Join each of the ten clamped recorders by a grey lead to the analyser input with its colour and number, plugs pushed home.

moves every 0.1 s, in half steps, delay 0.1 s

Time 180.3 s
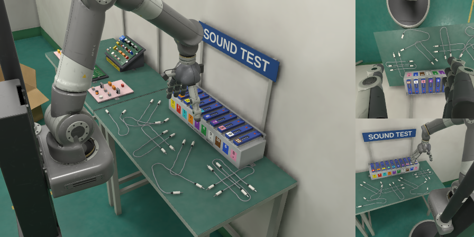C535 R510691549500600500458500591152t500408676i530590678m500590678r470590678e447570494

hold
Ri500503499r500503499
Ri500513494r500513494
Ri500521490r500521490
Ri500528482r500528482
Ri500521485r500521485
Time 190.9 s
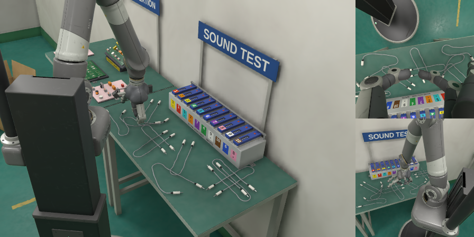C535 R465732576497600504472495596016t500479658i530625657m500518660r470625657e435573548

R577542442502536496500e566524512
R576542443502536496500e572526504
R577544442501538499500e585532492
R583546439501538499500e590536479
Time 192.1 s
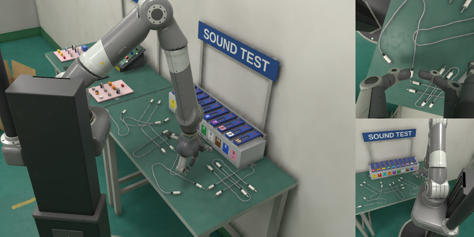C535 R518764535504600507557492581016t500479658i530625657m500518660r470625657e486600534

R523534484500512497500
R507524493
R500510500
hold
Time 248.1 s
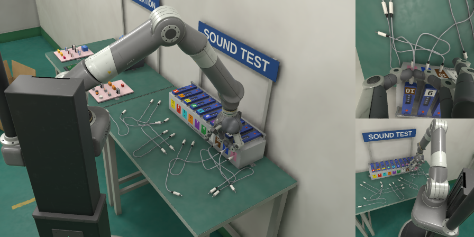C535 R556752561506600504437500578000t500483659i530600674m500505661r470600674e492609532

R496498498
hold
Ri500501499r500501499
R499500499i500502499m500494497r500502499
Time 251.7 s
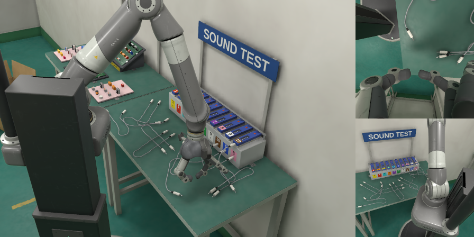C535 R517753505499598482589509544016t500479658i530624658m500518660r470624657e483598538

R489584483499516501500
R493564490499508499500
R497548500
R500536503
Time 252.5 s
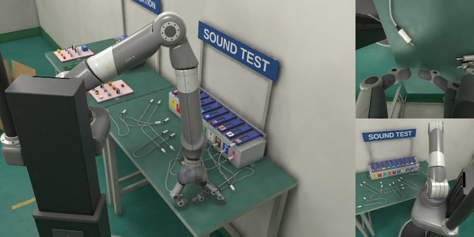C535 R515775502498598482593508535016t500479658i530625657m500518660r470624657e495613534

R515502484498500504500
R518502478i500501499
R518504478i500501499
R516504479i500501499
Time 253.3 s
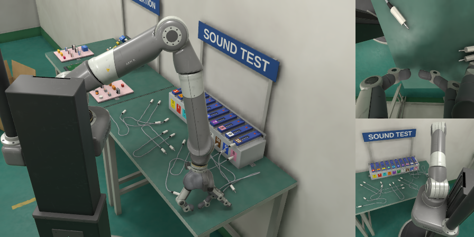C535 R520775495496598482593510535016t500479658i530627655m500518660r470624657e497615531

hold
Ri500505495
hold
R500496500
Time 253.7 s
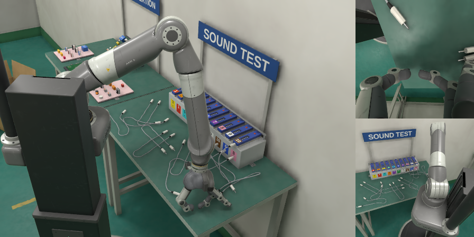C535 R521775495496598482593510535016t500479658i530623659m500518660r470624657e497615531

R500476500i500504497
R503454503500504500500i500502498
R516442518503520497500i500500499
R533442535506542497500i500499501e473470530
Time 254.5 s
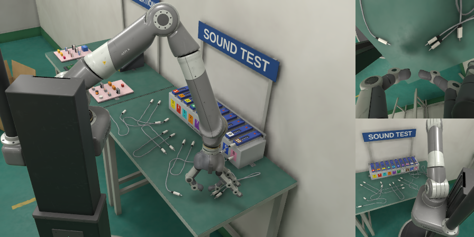C535 R534757508495600491598503482016t500479658i530625657m500518660r470624657e488606543

R567456572506582486500
R561464569503576486500
R548498554500560489500
R534538537500542492500
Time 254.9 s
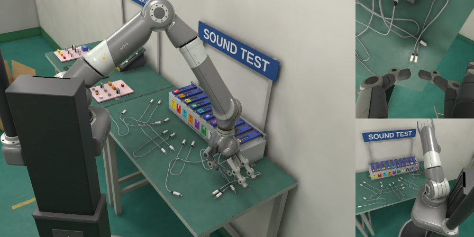C535 R548748524501600496570496429016t500479658i530625657m500518660r470624657e485610556

R518564516502520496500
R506572503
R499572499500500497500
R499572499
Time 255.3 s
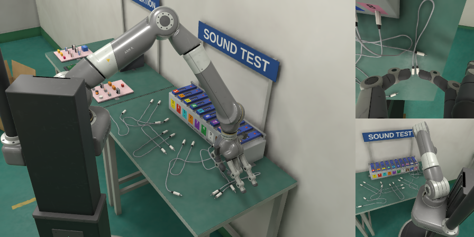C535 R551762527503600496559495420016t500479658i530625657m500518660r470624657e490621558

R499566499
R499558499
R499542501
R499528499
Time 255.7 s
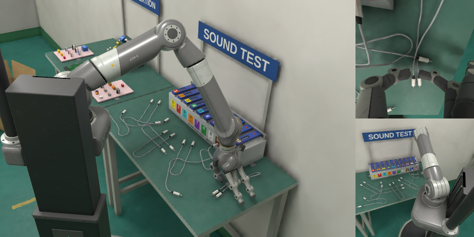C535 R551776527503600496560495420016t500479658i530625657m500518660r470624657e495629557

R500514500
hold
hold
R500498500
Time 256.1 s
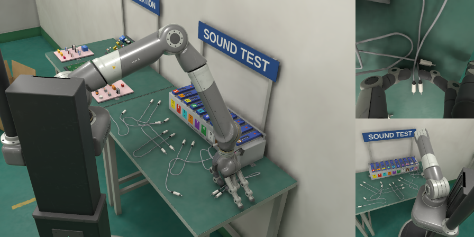C535 R551779527504600496560494420016t500479658i530625657m500518660r470624657e496630556

hold
hold
hold
hold
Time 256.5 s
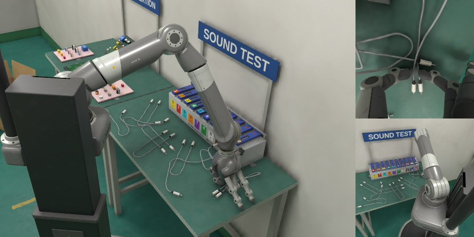C535 R551779527504600496560494420016t500479658i530625657m500518660r470624657e496630556

Rt500505500m500495500
hold
Rt500505500m500495500
Rt500504500m500495500
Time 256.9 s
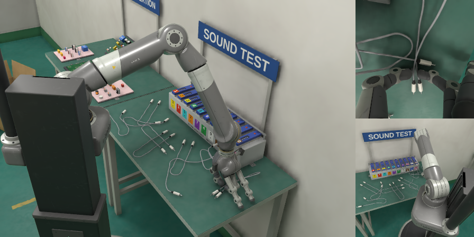C535 R551779527504600496560494420008t500483658i530625657m500514660r470624657e496630556

Rt500504500m500495500
Rt500504500m500495500
Rt500504500m500495500
Rt500505499m500495500
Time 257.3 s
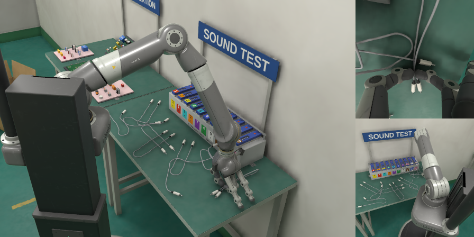C535 R551779527504600496560494420000t500487659i530625657m500509660r470624657e496630556

Rm500495500
Rt500505499m500494499
Rt500502498m500496498
Rt500504497i500497503m500493496r500497502
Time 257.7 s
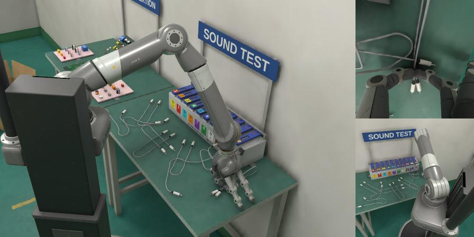C535 R551779527504600496560494420000t500488660i530625657m500508662r470624657e496630556

Rt500505496i500493506m500492495r500493506
Rt500505497i500493506r500491507
R500492500i500492506r500494505
R500476500i500492506r500496503
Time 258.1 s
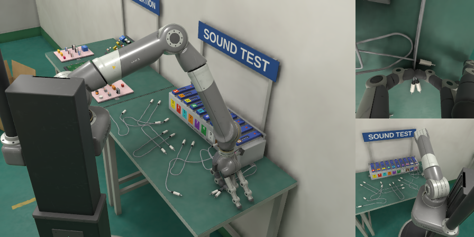C535 R551778527504600496560494420000t500488659i530618663m500508662r470612667e496630556

R500462500i500492506
R499458501i500492505r500499500
R502462493i500493504
R509466478499498501500r500498501
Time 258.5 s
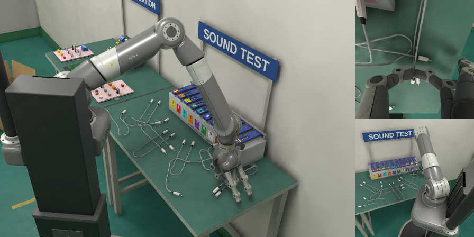C535 R552770527504600496560494420000t500488659i530607670m500508662r470610668e493624557

R517478460499496501500i500495503r500494503
R525492444500494500500i500494503r500493504
R529500432500494500500
R529502429499494499500r500494503
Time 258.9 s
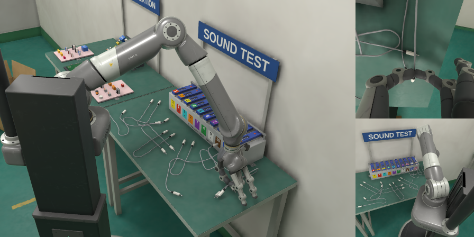C535 R556767515504600495563494422000t500488659i530601673m500508662r470604671e496624549

R525510441499494499500
R515524464
R508536485
R503540494
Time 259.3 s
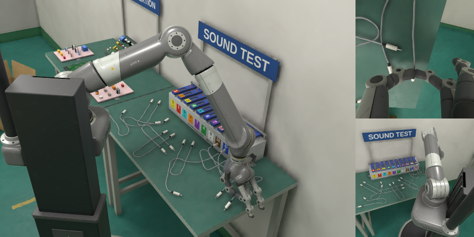C535 R560772506504600495565494424000t500488659i530600673m500508662r470600673e500629543

R501538499
R500532500
R499522501
hold
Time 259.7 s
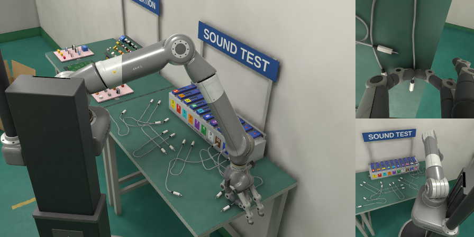C535 R560779506504600495565493424000t500488659i530600674m500508662r470600673e502634542

R500500500
hold
hold
hold
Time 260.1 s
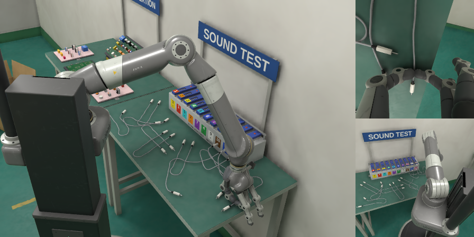C535 R560779506505600495565493424000t500488659i530600674m500508662r470600673e502634542

hold
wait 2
Rm500493496
Rt500502498i500506497m500497497r500506497
Rt500496498i500517490m500505498r500515491
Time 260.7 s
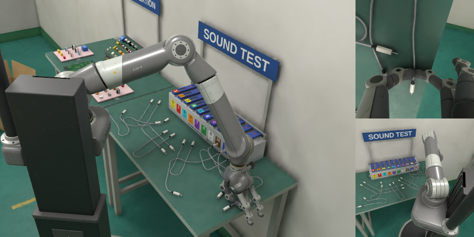C535 R560779506505600495565493424000t500488659i530600673m500508662r470600673e502634542

Rt500492499i500519487m500510499r500516490
Rt500491499i500517488m500511499r500516489
Ri500511491m500508500r500513490
Rt500497500m500503500
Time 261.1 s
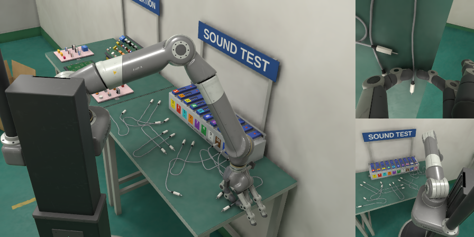C535 R560779506505600495565493424013t500481658i530621661m500517660r470618662e502634542

hold
Ri500502498
hold
Ri500504496
hold
R500494500
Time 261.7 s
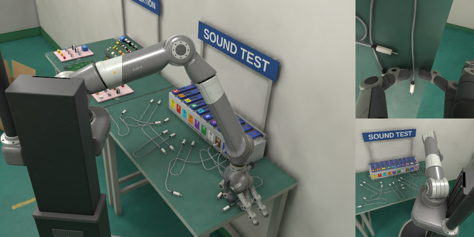C535 R560779506505600495565493424016t500479658i530622659m500519660r470625657e502634542

R500474500
R499452501500498500500
R496438501500496500500
R493432507500488500500
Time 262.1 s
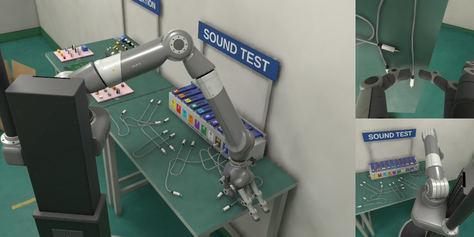C535 R560770506505600495566493425016t500479658i530622659m500519660r470625657e500627543

R476440525500462500500
R460450542499436501500
R449456553499418501500
R446458559500408503500
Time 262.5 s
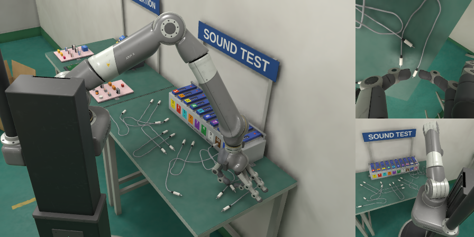C535 R553758515507600497592492460016t500479658i530622659m500519660r470625657e492611541

R445458562500404503500
R450456566500404503500
R456456571500406503500
R462460574500406503500
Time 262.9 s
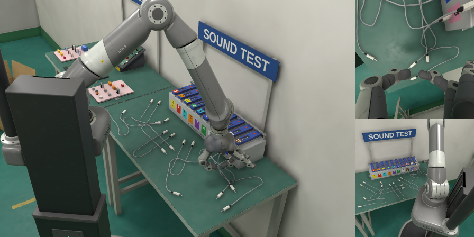C535 R542748530507600502594493533016t500479658i530622659m500519660r470625657e482597536

R465472574500406503500
R466484575499406501500
R466496575499406501500
R465502577499406501500
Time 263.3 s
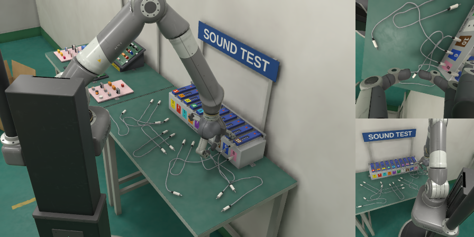C535 R534744546503600504547495588016t500479658i530622659m500519660r470625657e478592536

R466508575499406501500
R468512577499406501500
R469518578499406501500
R470524580500406500500e513522526
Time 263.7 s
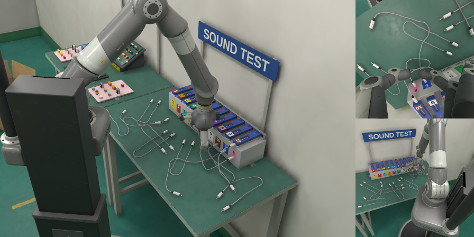C535 R527747564499600504476496597016t500479658i530622659m500519660r470625657e479594538

R474538584500406500500
R481550588500406500500
R486554584500412500500
R489552579500420500500
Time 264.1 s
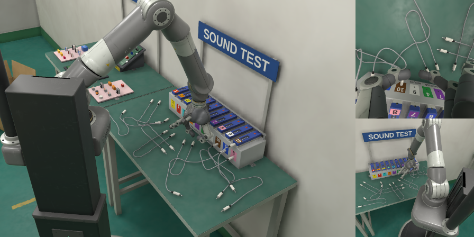C535 R523757582497600502418496557016t500479658i530622659m500519660r470625657e485604546

R491550563501434499500
R493546548501450499500
R496540528501472499500
R498532513501488499500
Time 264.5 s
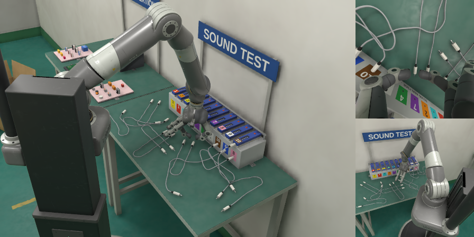C535 R521767593496600501402496521016t500479658i530622659m500519660r470625657e490614553

R499516501
R499504499
hold
hold
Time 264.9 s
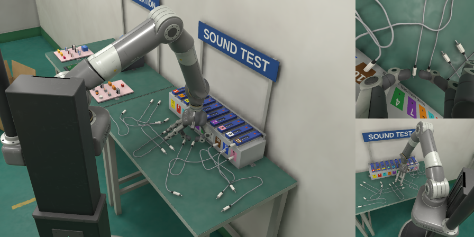C535 R521769594497600501402497519016t500479658i530622659m500519660r470625657e490616553

R497516500
R494532500
R494538500
R497536500
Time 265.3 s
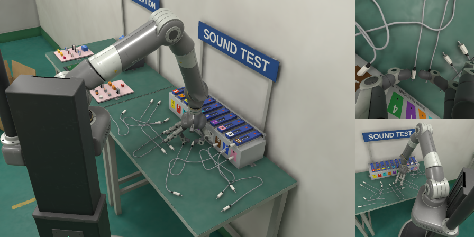C535 R520775594497600501402497519016t500479658i530622659m500519660r470625657e492620555

R497528500
R499520499
R499510499
hold
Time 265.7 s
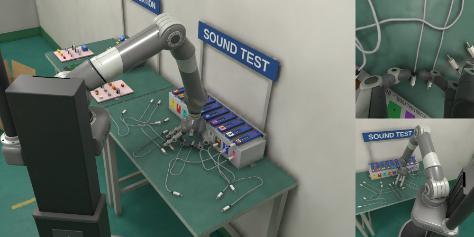C535 R520780594497600501402497520016t500479658i530622659m500519660r470625657e493623556

R500500500
Rt500504500i500503497m500496500
Rt500505500m500495500
Rm500495500
Rt500504500i500503497m500495500
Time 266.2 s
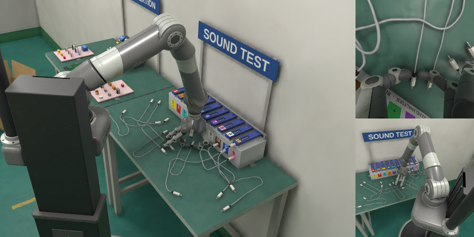C535 R520780594497600501402497519010t500482658i530622660m500515660r470625657e493623556

Rt500503500m500495500
Rt500503500m500495500
Rt500504500m500495500
Rt500504500m500496500
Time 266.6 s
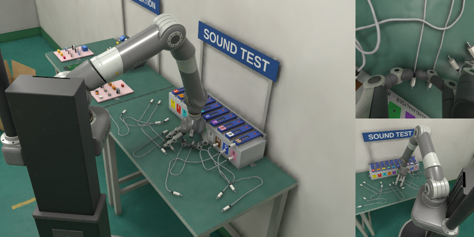C535 R520780594497600501402497519001t500485658i530621660m500510660r470625657e493623556

Rt500500499m500499499
Rt500503498i500501499m500495497r500497502
R499500501i500497502m500494497r500493506
R500496500i500494504m500494497r500493506
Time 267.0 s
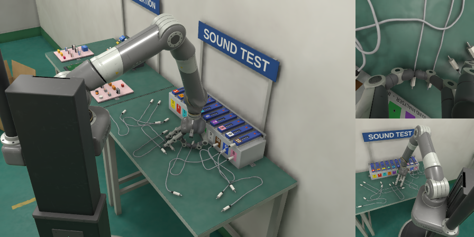C535 R520780594497600501402497519000t500486658i530620661m500509660r470623658e493623556

R500490500i500495504r500492506
R500484500i500498502r500492506
R500478500r500492506
R500472500i500500499r500492505
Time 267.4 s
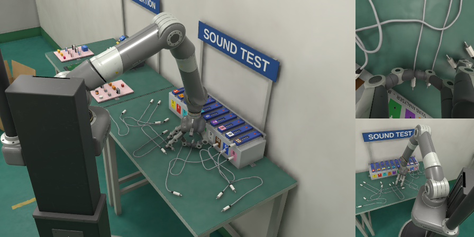C535 R520777594497600501402497519000t500487658i530612668m500508660r470614666e492621555

R500466500i500499500r500492505
R500470500i500498502
R500478500i500493504r500494503
R500490500
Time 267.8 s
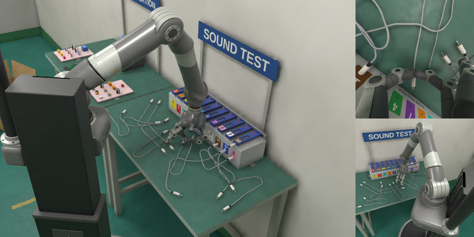C535 R520771594497600501402497519000t500487658i530611668m500508660r470606671e490616554

Ri500496502r500495502
Ri500496502
Ri500496502
R500498500500502500500
